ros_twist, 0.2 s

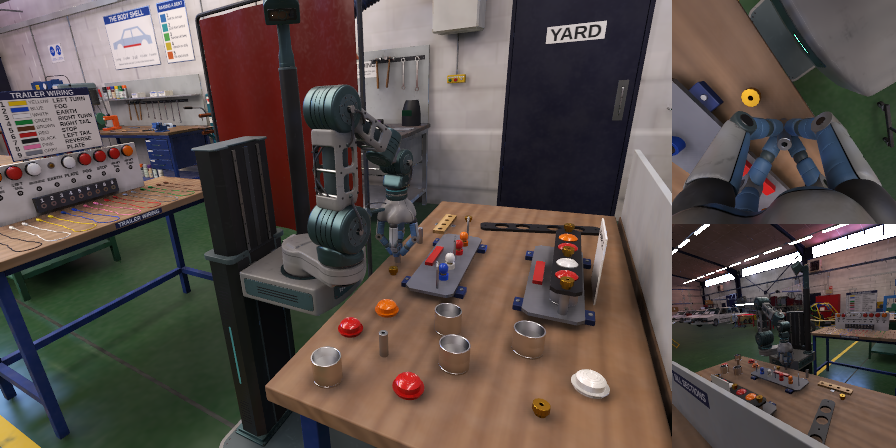R 259 172 47, 0 0 -100, -17 99 0, 11, tips 0 -15 156, 15 0 156, 0 15 156, -15 0 156. Base. Camera 642 -802 524, -48 80 -35, 87 49 -7

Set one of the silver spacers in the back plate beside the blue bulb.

twist: {linear: {x: 0.101, y: -0.086, z: 0.084}, angular: {x: 0.00, y: 0.00, z: -0.63}}
gripper: {position: 0.000}
thumb: {thumb_x: 0.000, thumb_y: 0.000, thumb_z: 0.000}
index: {index_x: 0.000, index_y: 0.000, index_z: 0.000}
middle: {middle_x: 0.000, middle_y: 0.000, middle_z: 0.000}
ring: {ring_x: 0.000, ring_y: 0.000, ring_z: 0.000}
cmd_vel: {linear: {x: 0.000, y: 0.000}, angular: {z: 0.00}}
